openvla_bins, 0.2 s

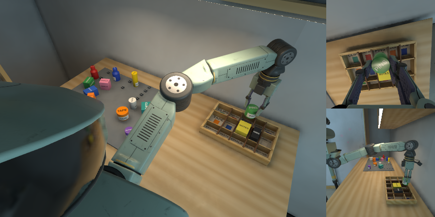R 372 -7 793, -1 70 71, 71 50 -49, 44. Base. Camera 677, 0 -70 -71

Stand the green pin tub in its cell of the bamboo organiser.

127 136 136 128 128 125 73 128 128 128
